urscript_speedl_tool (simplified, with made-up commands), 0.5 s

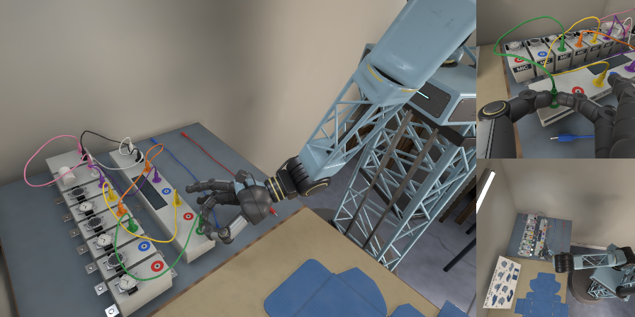R -35 539 436, -86 46 -21, -23 1 97, 4, tips 0 -17 159, 30 94 176, 0 10 161, -30 101 174. Base. Camera 612, 6 61 79, 100 -9 0

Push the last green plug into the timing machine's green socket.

speedl(in_tool([-0.010, 0.001, 0.005, 0.00, 0.00, 0.00]), a=5)
rq_move(255)
set_thumb([0.000, 0.018, -0.014])
set_index([0.000, 0.000, 0.000])
set_middle([0.000, -0.027, -0.027])
set_ring([0.000, -0.011, 0.002])
set_base([0.000, 0.000, 0.000])
